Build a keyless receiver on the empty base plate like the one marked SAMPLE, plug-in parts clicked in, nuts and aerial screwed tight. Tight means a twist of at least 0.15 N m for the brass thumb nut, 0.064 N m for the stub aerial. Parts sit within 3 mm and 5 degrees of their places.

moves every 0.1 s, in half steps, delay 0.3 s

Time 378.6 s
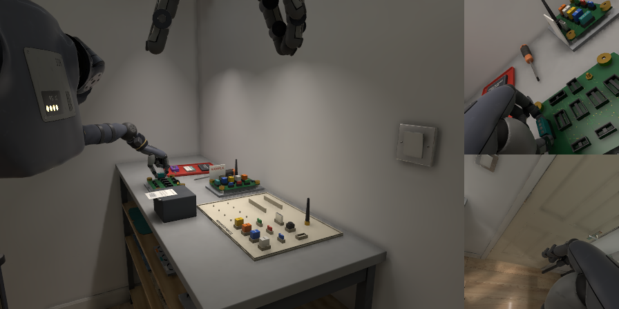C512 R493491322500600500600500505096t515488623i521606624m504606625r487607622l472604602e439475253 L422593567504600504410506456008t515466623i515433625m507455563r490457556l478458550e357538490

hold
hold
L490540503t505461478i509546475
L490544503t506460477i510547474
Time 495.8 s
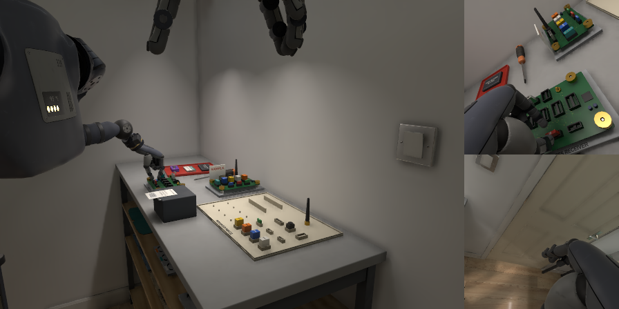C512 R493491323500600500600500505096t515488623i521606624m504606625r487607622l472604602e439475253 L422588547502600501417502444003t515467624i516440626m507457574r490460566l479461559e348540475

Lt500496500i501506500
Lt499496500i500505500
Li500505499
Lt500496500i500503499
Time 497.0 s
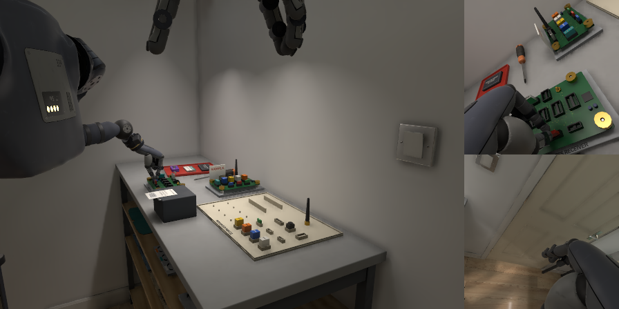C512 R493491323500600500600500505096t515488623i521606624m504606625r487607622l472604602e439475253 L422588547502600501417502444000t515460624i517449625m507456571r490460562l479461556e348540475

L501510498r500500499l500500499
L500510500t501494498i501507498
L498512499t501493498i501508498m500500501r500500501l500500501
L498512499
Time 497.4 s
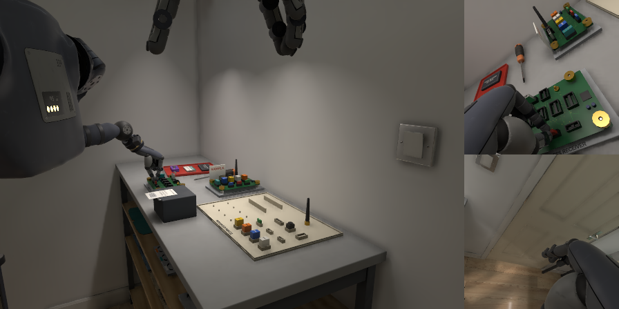C512 R493491323500600500600500505096t515488623i521606624m504606625r487607622l472604602e439475253 L422590547502600501417502444000t515460624i517449625m507456568r490459561l479460555e348540475

hold
hold
L497516500
L497520500
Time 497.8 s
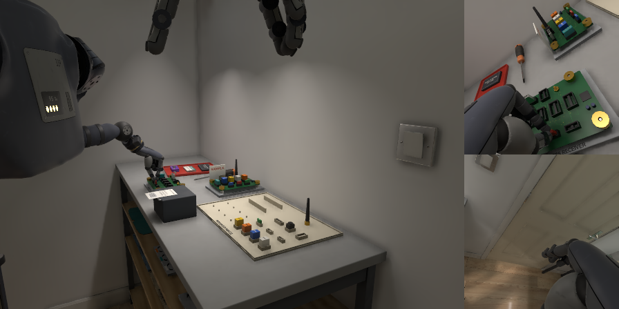C512 R493491322500600500600500505096t515488623i521606624m504606625r487607622l472604602e439475253 L422590547502600502417503444000t515461624i517450625m507456569r490459562l478460556e348541475

L494524501m500500501
L494526501
hold
L493526502
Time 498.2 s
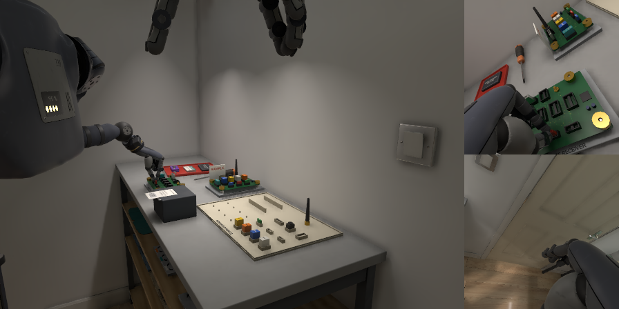C512 R493491322500600500600500505096t515488623i521606624m504606625r487607622l472604602e439475253 L423590547503600502417503445000t515461624i517450625m507456569r490459562l478460556e348541475

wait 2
L493528500
L493530500
L491532498
L490534500
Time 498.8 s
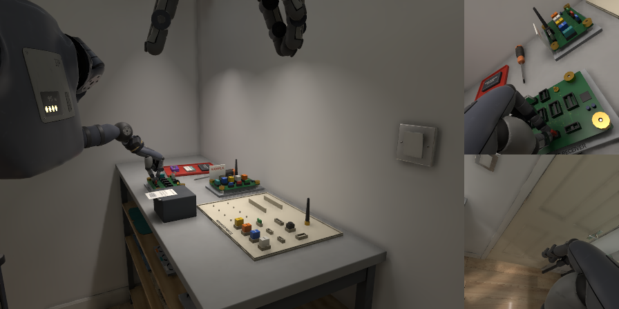C512 R493491322500600500600500505096t515488623i521606624m504606625r487607622l472604602e439475253 L423590547503600502417504445000t514461624i517451625m507456570r490459562l478460556e348541475

L492530501
hold
hold
L492520501
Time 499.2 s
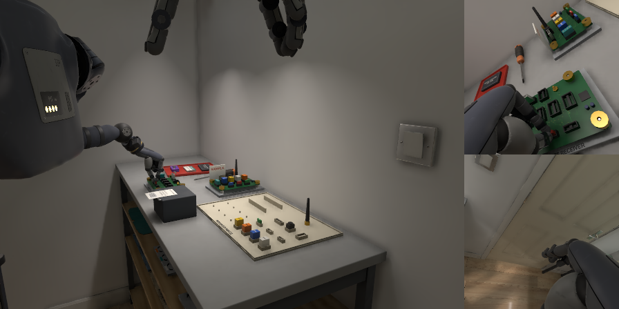C512 R493491322500600500600500505096t515488623i521606624m504606625r487607622l472604602e439475253 L423591547503600503417504445000t514461624i517452624m507456570r490459562l478460556e348541475

L493510502
L495500504
L496488502
L500472497t501496498i500501499m500500501r500501501l501501501
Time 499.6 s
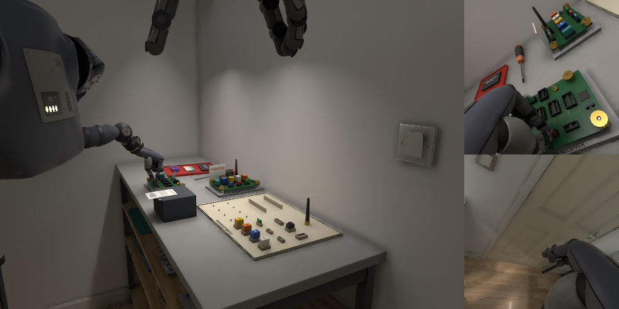C512 R493491322500600500600500505096t515488623i521606624m504606625r487607622l472604602e439475253 L422591547502600502417503445000t514462625i517451625m507456570r490459562l478460556e348541475

L510458490t501502499i499493500m500500503r500500502l500500502
L533458470t501507500i498488501m500500504r500501503l500500502
L556462452r500500502l500500502
L570472440r500500502
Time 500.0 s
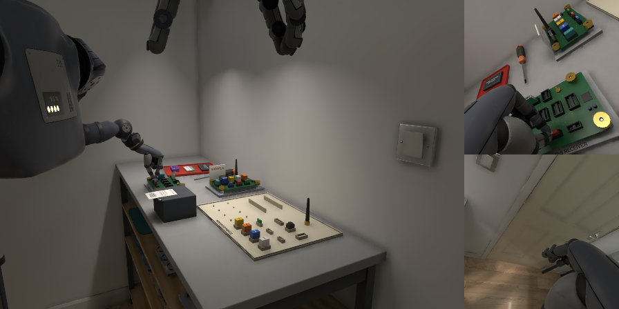C512 R493491323500600500600500505096t515488623i521606624m504606625r487607622l472604602e439475253 L423585546502600501417502444000t514461624i517449625m507457571r490459563l479461557e347539475

L574480436499502502500r500500501
L576486432
L576488432
L576492432
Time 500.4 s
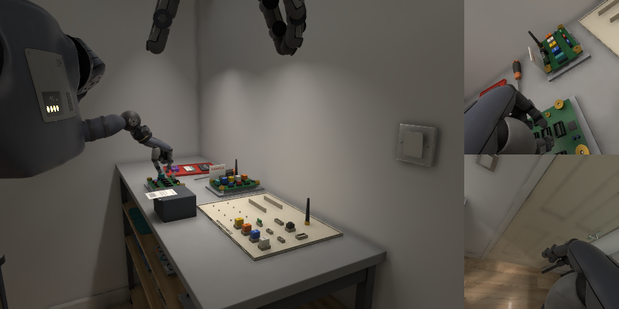C512 R493491323500600500600500505096t515488623i521606624m504606625r487607622l472604602e439475253 L437579534501600501417502445005t515468624i515439626m507456574r490460566l478461559e350541477

L576494432
L578496434
L578498434
L576500432
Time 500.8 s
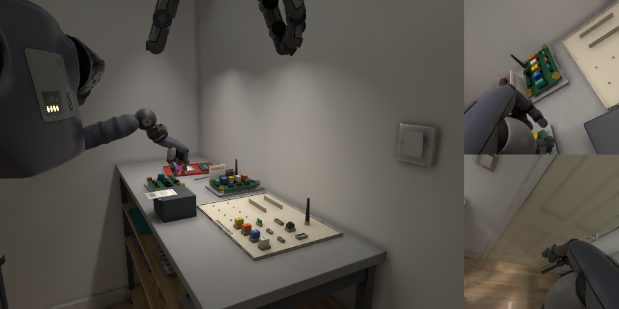C512 R493491323500600500600500505096t515488623i521606624m504606625r487607622l472604602e439475253 L452577521501600501416501445005t515468624i515439626m507456574r490460566l478461559e356546479

L576500432
L576502432
L576504432
L576506432499502502500
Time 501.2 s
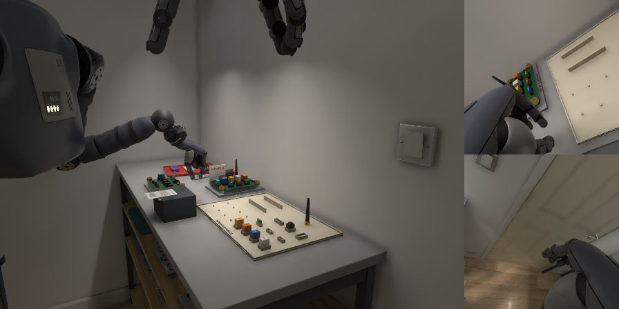C512 R493491323500600500600500505096t515488623i521606624m504606625r487607622l472604602e439475253 L471576504501600501416501445005t515468624i515439626m507456574r490460566l478461559e374554484

L576508432
L576510432
L576512432
L576516432
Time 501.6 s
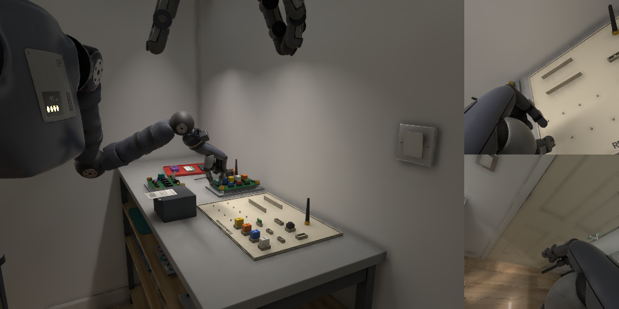C512 R493491323500600500600500505096t515488623i521606624m504606625r487607622l472604602e439475253 L488578489500600501416500446005t515468624i515439626m507456574r490460566l478461559e394561483

L575522434
L571528436
L565534441
L547538458
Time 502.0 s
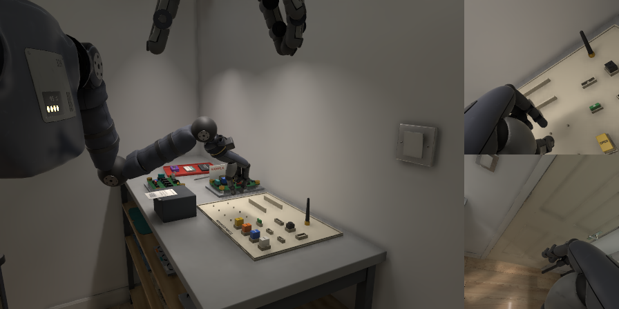C512 R493491323500600500600500505096t515488623i521606624m504606625r487607622l472604602e439475253 L506581475500600501416500446005t515468624i515439626m507456574r490460566l478461559e412565476

L528538476
L510524490
L501506498498500499500
hold
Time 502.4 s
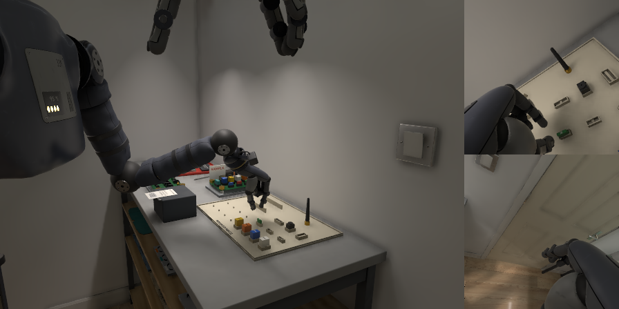C512 R493491323500600500600500505096t515488623i521606624m504606625r487607622l472604602e439475253 L517589465500600501416500446005t515468624i515439626m507456574r490460566l478461559e421566468

hold
L500520500
L500536500500502500500
L499534502
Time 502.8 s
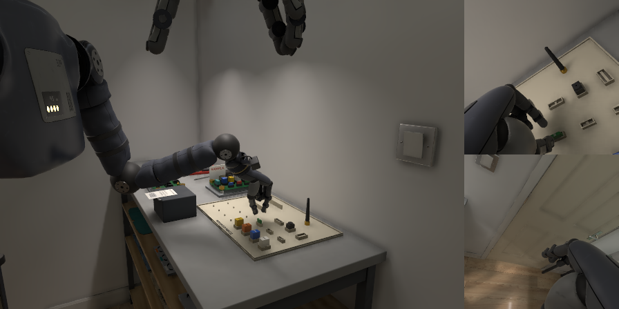C512 R493491323500600500600500505096t515488623i521606624m504606625r487607622l472604602e439475253 L517590465500600500416500446005t515468624i515439626m507456574r490460566l478461559e421566468

L499522502
L500510500
hold
hold
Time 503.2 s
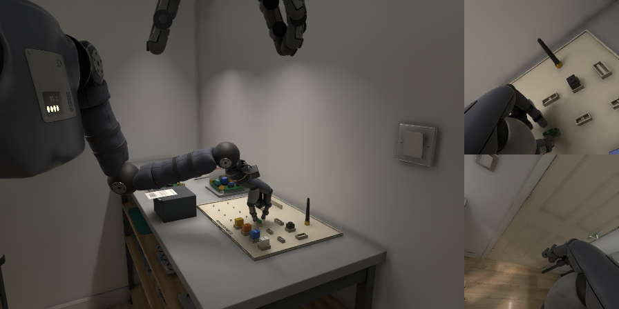C512 R493491323500600500600500505096t515488623i521606624m504606625r487607622l472604602e439475253 L517596465500600500416500446005t515468624i515439626m507456574r490460566l478461559e419567468

Lt500495500i501507500
hold
Lt500495500i501508499
Lt500495500i501506499
Lt500499500i500503500
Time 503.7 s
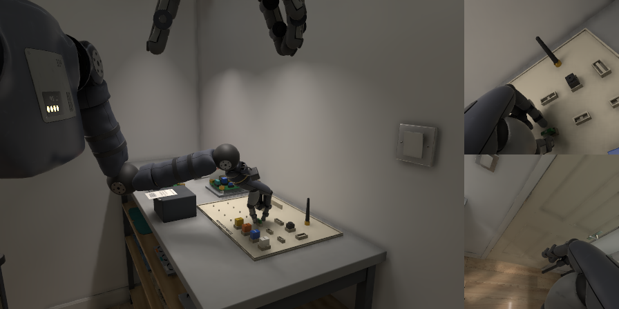C512 R493491323500600500600500505096t515488623i521606624m504606625r487607622l472604602e439475253 L517597465500600500416500446004t515467624i515440626m507456574r490460566l478461559e419567467

Lt501495498i501506498m500500499
Lt501491496i502511495m500500497r500500497l501500498
Lt501486495i502513495
Li502510496m500500497r500500497l501500497
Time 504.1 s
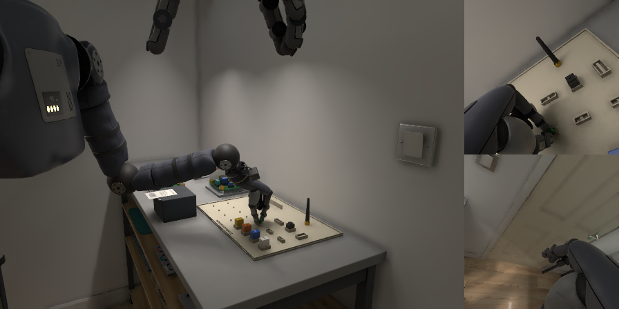C512 R493491323500600500600500505096t515488623i521606624m504606625r487607622l472604602e439475253 L517597465500600500416500446000t515463625i516446626m507456574r490460566l478461559e419567467

L497490500t502485495i502509496m500500497r500500497
L496470499t502486495m500500497l500500498
L484450511m500500497r500500497l500500498
L464436531
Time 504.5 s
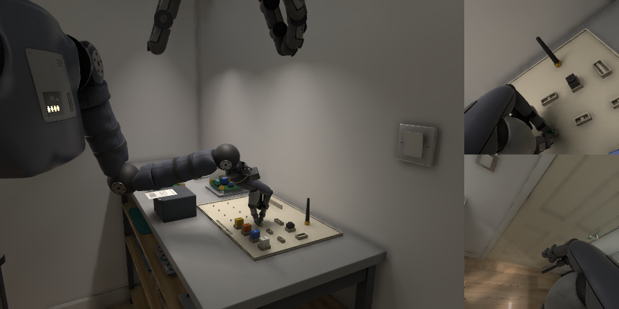C512 R493491323500600500600500505096t515488623i521606624m504606625r487607622l472604602e439475253 L517597465500600500416500446000t515464624i517450625m507456571r490460563l479460556e419567467

L443438549501500498500i501508496m500500497r500499497l500499498
L429450561
L422462566501500498500i501508496m500500497r500499498l500499498
L419472567
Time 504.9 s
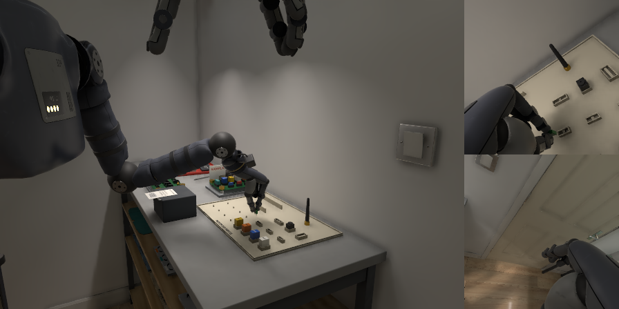C512 R493491322500600500600500505096t515488623i521606624m504606625r487607622l472604602e439475253 L513587468500600500416500446000t515465624i518450625m507456568r490460560l479460554e417566470

L419478567501500498500i501508496m500499498r499499498l500499498
L418482568e403468535
L418488568501502498500
L417492570
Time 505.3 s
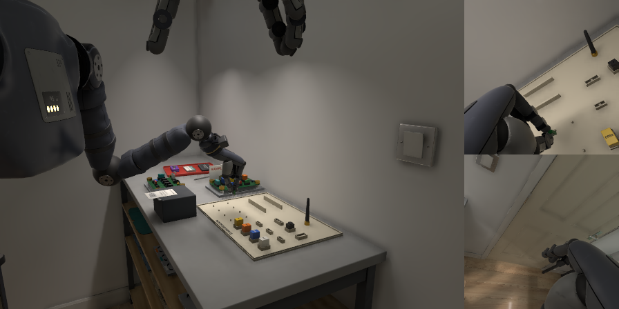C512 R493491323500600500600500505096t515488623i521606624m504606625r487607622l472604602e439475253 L496578482502600501416502446000t515465624i517450625m507456564r490459557l478459552e402563480

L417494570501500498500
L418496568
L418500568504500498500
L417502570
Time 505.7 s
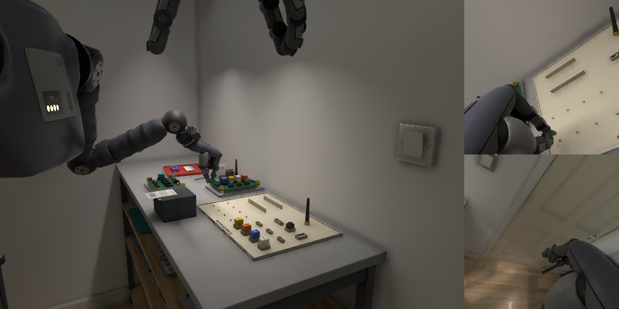C512 R493491323500600500600500505096t515488623i521606624m504606625r487607622l472604602e439475253 L476575499504600502415504448000t515465624i517450625m507455563r490458556l478458551e374554485

L417506570501500498500
L417510570501500498500t503485495i501507497m500500499r500499500
L417514570501500498500
L418516568502500497500e457476467
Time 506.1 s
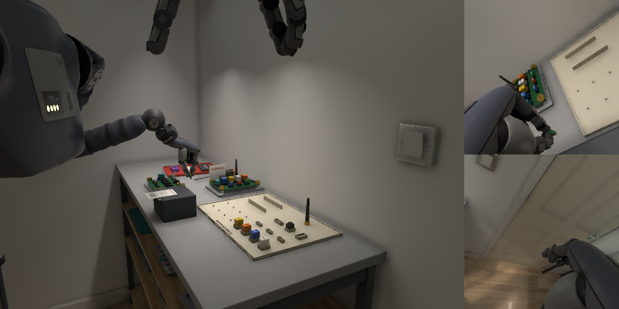C512 R493491323500600500600500505096t515488623i521606624m504606625r487607622l472604602e439475253 L457575514505600503415506448000t515465624i517450625m507455563r490458556l478458551e356545480

L419524567e476500459
L422536564e493518460
L437542553501500498500e499516472
L459544534
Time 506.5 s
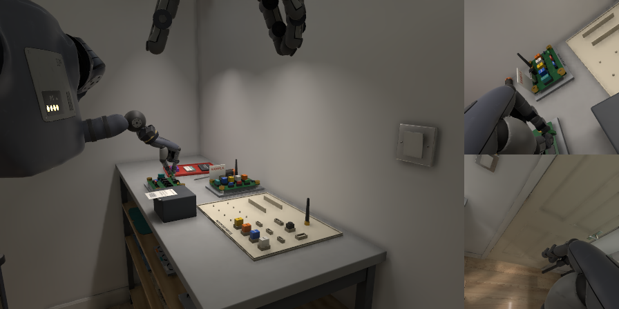C512 R493491323500600500600500505096t515488623i521606624m504606625r487607622l472604602e439475253 L439578529508600504415509448000t515465624i517450625m507455562r490457556l478458551e346540473

L480534517
L494518505
L500504500
hold
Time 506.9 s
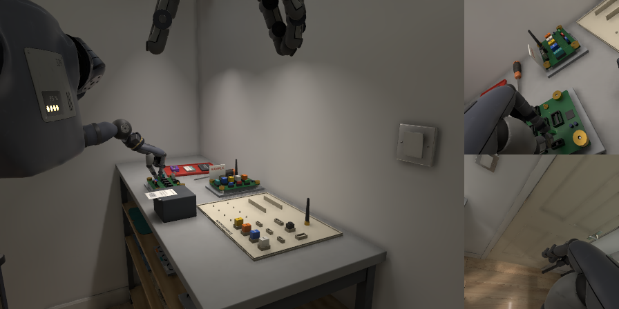C512 R493491323500600500600500505096t515488623i521606624m504606625r487607622l472604602e439475253 L427586538509600505415510448000t515465624i517450625m507455562r490457556l478458551e346542469

hold
hold
L502504501499500504500
L504508501497500508500
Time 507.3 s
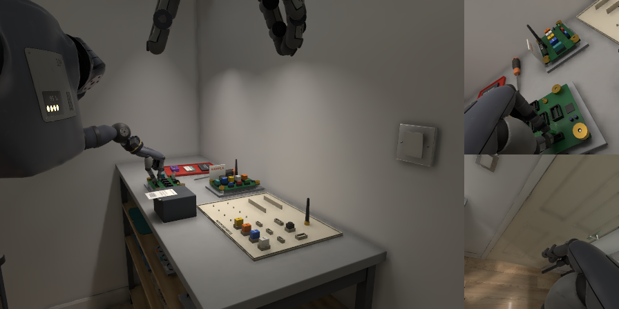C512 R493491323500600500600500505096t515488623i521606624m504606625r487607622l472604602e439475253 L426588539508600505415510448000t515465624i517450625m507455562r490457556l478458551e346542469

L504508501497500508500
L502506501
hold
hold
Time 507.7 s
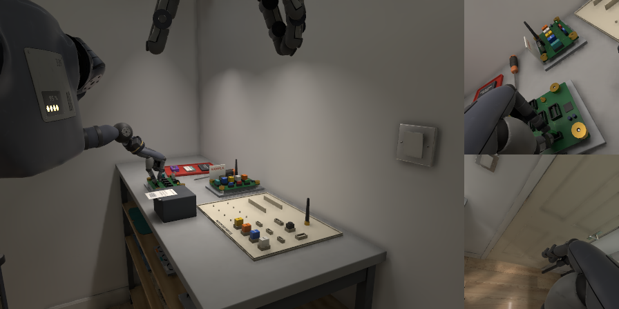C512 R493491323500600500600500505096t515488623i521606624m504606625r487607622l472604602e439475253 L427589539504600503415505448000t515465624i517450625m507455562r490457556l478458551e347542471

hold
L498506499t504480493i502509496
L500512500t504479492i502510495
Li502510495
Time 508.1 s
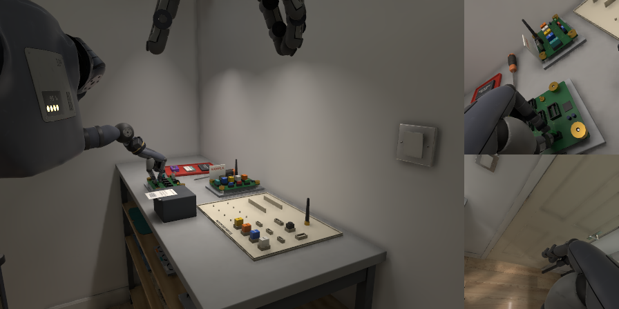C512 R493491323500600500600500505096t515488623i521606624m504606625r487607622l472604602e439475253 L427590539504600503415505448000t515465624i517450625m507455562r490457556l478458551e347542471

Lt503481493i501511495
hold
L500504500
hold
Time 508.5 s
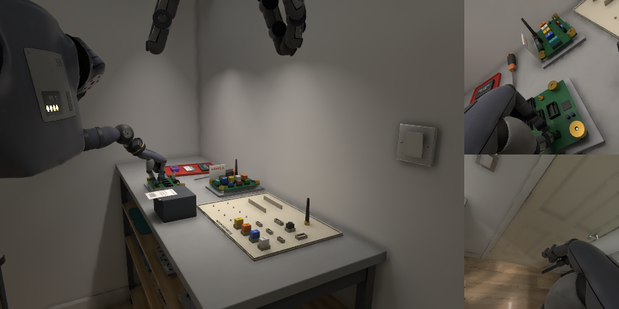C512 R493491322500600500600500505096t515488623i521606624m504606625r487607622l472604602e439475253 L427591539504600503415505448000t516464624i518450625m507455562r490457556l478458551e348542471

L497504500501500498500t505473488i505525487m500500501l500500501
L497504500t506466482i507533480
L497506500501500498500t506466481i507534479
L497510500502500497500i508535479l501500500
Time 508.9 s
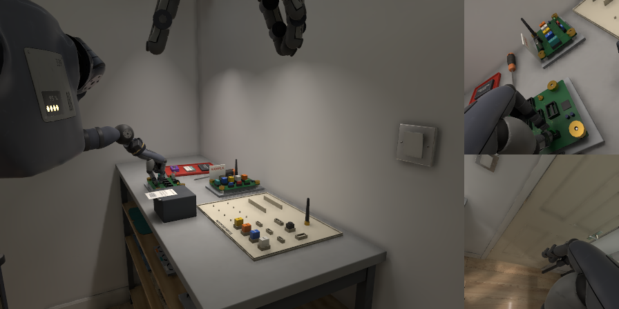C512 R493491323500600500600500505096t515488623i521606624m504606625r487607622l472604602e439475253 L427591539504600503415505448000t515461623i516447626m507455562r490457556l478458551e348542471

L496512499m500500499
L496512499500500497500t506468482
L497514500
L497514500
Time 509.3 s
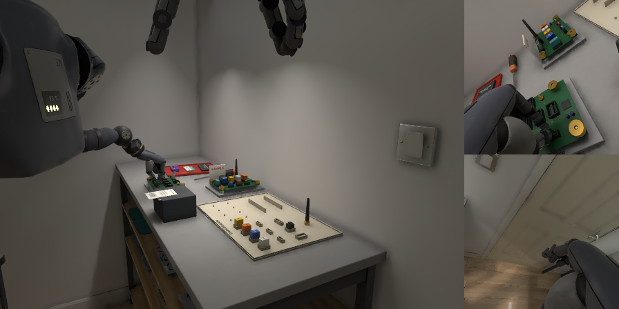C512 R493491322500600500600500505096t515488623i521606624m504606625r487607622l472604602e439475253 L426591539506600505415508448000t515459623i516446626m507455563r490457556l478458551e347543469

hold
hold
L497508500501500498500
L497506500504500495500
